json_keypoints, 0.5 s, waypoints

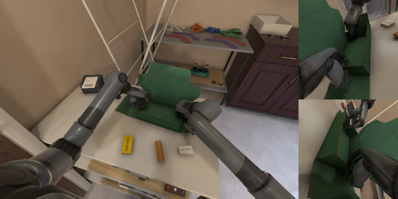R 600 -19 839, 41 -15 -90, 45 89 5, 0, tips 13 35 107, 25 54 110, 6 45 64, -14 42 56. L 585 213 834, -8 -12 -99, -53 84 -6, 0, tips 12 -38 106, 24 -50 108, 6 -45 64, -14 -43 56. Base. Head 17 45. Camera 124 23 1384, 68 21 -70, 29 -96 0
{"right": {"points": [550.9, -0.2, 947.3, 595.0, -27.4, 838.6, 604.1, -9.6, 839.7], "thumb": [13.0, 34.6, 106.6], "index": [24.6, 54.4, 109.7], "middle": [5.6, 44.9, 63.6], "ring": [-13.5, 42.5, 56.4]}, "left": {"points": [594.7, 227.5, 952.7, 579.9, 221.2, 833.4, 590.6, 204.3, 834.6], "thumb": [12.0, -38.3, 105.9], "index": [24.2, -49.7, 107.6], "middle": [5.6, -45.0, 63.6], "ring": [-13.6, -43.1, 55.7]}, "base": [0.0, 0.0, 0.000], "head": [0.299, 0.782]}

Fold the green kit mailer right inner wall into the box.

{"right": {"points": [547.7, -37.1, 1042.2, 582.7, -60.5, 928.2, 599.1, -27.3, 932.6], "thumb": [16.8, 20.1, 108.5], "index": [25.8, 70.8, 109.0], "middle": [5.6, 44.0, 73.9], "ring": [-13.2, 40.5, 65.8]}, "left": {"points": [597.2, 227.9, 942.1, 580.9, 221.9, 823.0, 591.5, 204.9, 824.0], "thumb": [21.4, -57.2, 95.8], "index": [23.3, -33.1, 94.4], "middle": [5.6, -44.5, 63.9], "ring": [-13.4, -43.4, 56.1]}, "base": [0.0, 0.0, 0.001]}
